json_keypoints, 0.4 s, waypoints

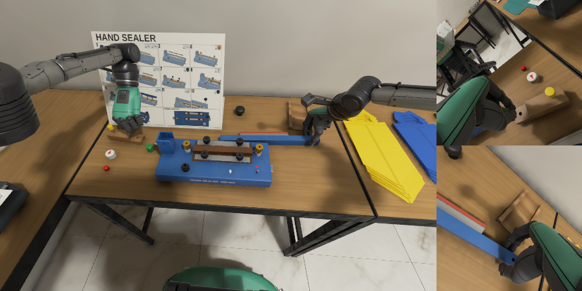R 569 -261 26, -24 0 -97, 97 2 -24, 28, tips 15 26 124, 24 69 125, 7 69 125, -10 42 57, -22 41 51. L 538 319 59, 1 0 -100, 100 1 1, 0, tips 15 -40 124, 17 -52 126, 6 -43 68, -9 -41 60, -21 -40 55. Base. Head 4 43. Camera 151 6 495, 61 6 -79, 8 -100 -1
{"right": {"points": [597.5, -260.5, 142.1, 545.2, -261.1, 31.4, 592.1, -260.0, 19.8], "thumb": [14.9, 25.6, 124.4], "index": [23.7, 68.8, 125.3], "middle": [6.6, 68.9, 124.9], "ring": [-10.0, 41.9, 56.5], "little": [-21.8, 41.5, 51.1]}, "left": {"points": [537.0, 318.7, 179.3, 547.8, 319.1, 59.4, 527.8, 319.0, 59.3], "thumb": [14.7, -40.5, 123.7], "index": [17.1, -52.1, 125.7], "middle": [6.3, -43.4, 68.3], "ring": [-9.5, -41.5, 60.4], "little": [-20.9, -40.1, 54.7]}, "base": [0.0, 0.0, 0.000], "head": [0.077, 0.746]}

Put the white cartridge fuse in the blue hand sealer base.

{"right": {"points": [575.3, -259.9, 217.3, 538.0, -260.5, 98.7, 603.0, -258.4, 96.1], "thumb": [15.0, 16.7, 124.3], "index": [23.7, 77.0, 125.3], "middle": [6.5, 76.8, 124.9], "ring": [-9.9, 40.3, 65.2], "little": [-20.9, 39.9, 57.4]}, "left": {"points": [537.0, 318.8, 179.4, 548.0, 319.2, 59.4, 527.5, 319.0, 59.3], "thumb": [14.7, -43.7, 122.6], "index": [17.2, -48.5, 124.7], "middle": [6.2, -43.4, 68.6], "ring": [-9.6, -41.7, 60.3], "little": [-20.6, -40.0, 54.6]}}
